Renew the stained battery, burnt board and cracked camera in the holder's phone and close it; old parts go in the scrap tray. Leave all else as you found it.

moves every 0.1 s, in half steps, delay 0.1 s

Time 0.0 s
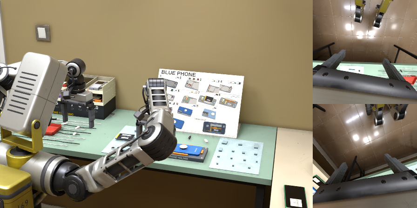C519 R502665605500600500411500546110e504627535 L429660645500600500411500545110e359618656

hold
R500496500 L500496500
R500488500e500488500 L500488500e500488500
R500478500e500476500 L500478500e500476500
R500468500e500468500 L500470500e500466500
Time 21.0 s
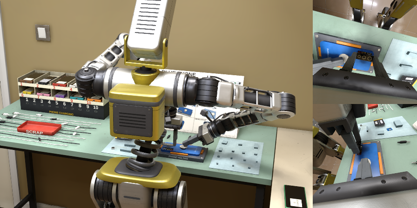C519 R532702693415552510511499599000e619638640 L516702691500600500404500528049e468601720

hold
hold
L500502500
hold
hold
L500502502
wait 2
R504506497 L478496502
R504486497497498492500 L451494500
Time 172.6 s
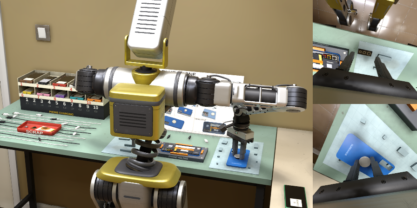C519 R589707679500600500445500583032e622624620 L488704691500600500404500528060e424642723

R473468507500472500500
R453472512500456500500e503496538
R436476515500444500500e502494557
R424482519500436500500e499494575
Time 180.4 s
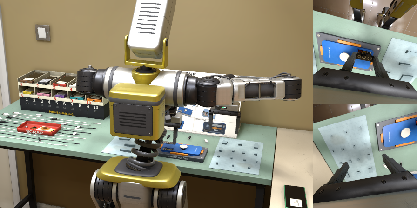C519 R574686691500600500404500528100e621620637 L516701691500600500404500528049e452643724

L500526498
L500520498
L500510500
L500506500
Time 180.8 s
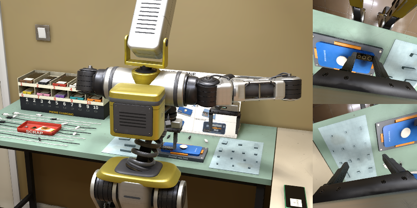C519 R574686691500600500404500528100e621620637 L516706691500600500404500527049e452645723

hold
hold
L500500500500500500510
L500500500500500500506
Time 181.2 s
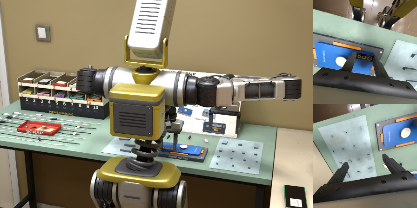C519 R574686691500600500404500528100e621620637 L516707691500600500404500527049e452646723

hold
hold
hold
L500494500
L500490500
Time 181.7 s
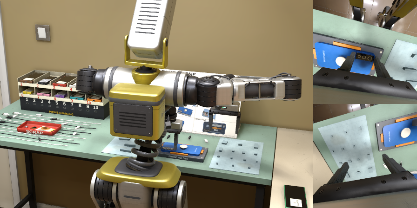C519 R574686691500600500404500528100e621620637 L516706691500600500404500527055e452645723

L500492500
L500496500
hold
L500498500500500500460
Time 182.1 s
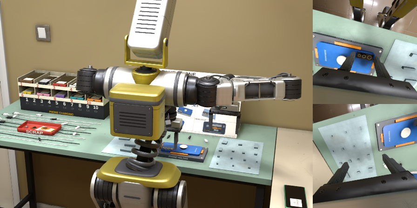C519 R574686691500600500404500528100e621620637 L516705691500600500404500527055e452645723

L500500502500500500460
L500500502500500500465
hold
hold
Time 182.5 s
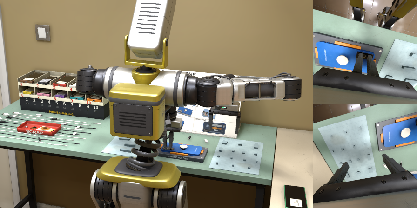C519 R574686691500600500404500528100e621620637 L516705691500600500404500527000e452645723

hold
L500502500
L500508500
L500516500
L500518498
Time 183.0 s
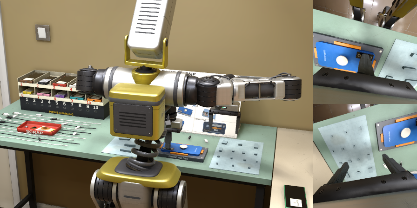C519 R574686691500600500404500528100e621620637 L516706691500600500404500527000e451645723

L500520498
L500524498
L500528498
hold
L500528498
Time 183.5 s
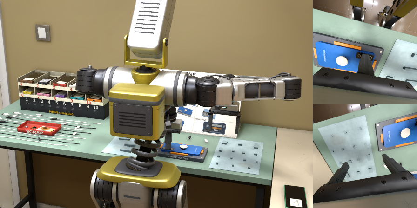C519 R574686691500600500404500528100e621620637 L516706691500600500404500527000e452645723

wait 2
L500506498
L498484498
L492456501
L483436505500500498540
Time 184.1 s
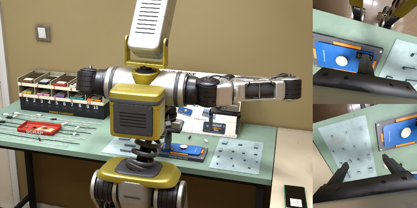C519 R574686691500600500404500528100e621620637 L515702691500600500404500527000e451643724

L458434513500500500540
L437434523500500500540
L426438527500500500540
L420442528500502500540
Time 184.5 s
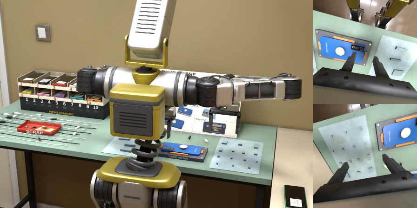C519 R574686691500600500404499528100e621620637 L505689695501600500404501527064e437635727

L420442528500502502521
L420444528
L424446527
L431452526
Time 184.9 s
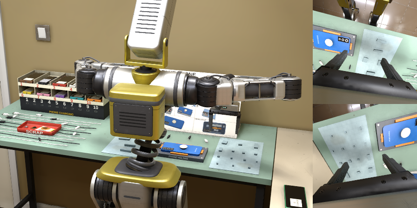C519 R574686691500600500404499528100e621620637 L487676701501600500404500528099e417626724

L448464519
L468476512
L485488507
hold
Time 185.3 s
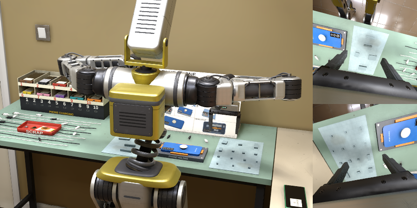C519 R574686691500600500404499528100e621620637 L477669705500600500404500528099e407623721

hold
hold
hold
hold
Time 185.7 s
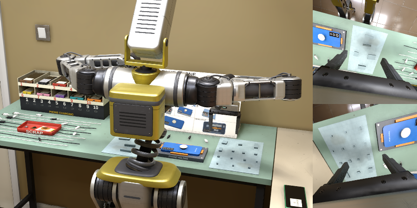C519 R574686691500600500404500528100e621620637 L477669705500600500404500528099e407623721

hold
hold
hold
hold
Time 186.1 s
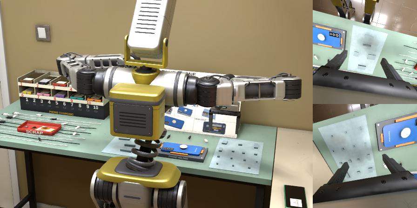C519 R574686691500600500404500528100e621620637 L477669705500600500404500528099e407623721

done
